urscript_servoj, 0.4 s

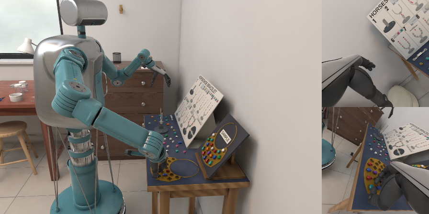R joints 63 77 -86 74 135 -53 -93, 420 -470 12, 0 0 -100, 44 90 0, 3, tips 18 33 106, 18 59 108, 7 43 73. L joints 30 34 -10 126 30 -101 27, 479 279 158, 0 0 -100, -100 0 0, 96, tips 15 12 123, 21 -106 124, 4 -106 125. Torso joints 301. Base. Camera 360 -1212 581, 8 93 -36, 100 -8 2
servoj([1.1061, 1.3417, -1.5021, 1.2928, 2.3556, -0.9169, -1.6160]) # right
rq_move(247) # right
set_thumb([0.018, 0.033, 0.106]) # right
set_index([0.018, 0.059, 0.108]) # right
set_middle([0.007, 0.043, 0.073]) # right
servoj([0.5182, 0.5978, -0.1685, 2.1974, 0.5259, -1.7602, 0.4669]) # left
rq_move(0) # left
set_thumb([0.015, 0.012, 0.123]) # left
set_index([0.021, -0.106, 0.124]) # left
set_middle([0.004, -0.106, 0.125]) # left
set_torso([0.301])
set_base([0.000, 0.000, 0.0000])

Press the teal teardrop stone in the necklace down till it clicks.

servoj([1.0965, 1.3363, -1.5017, 1.2847, 2.3622, -0.9125, -1.6265]) # right
rq_move(254) # right
set_thumb([0.017, 0.037, 0.106]) # right
set_index([0.019, 0.052, 0.107]) # right
set_middle([0.007, 0.043, 0.074]) # right
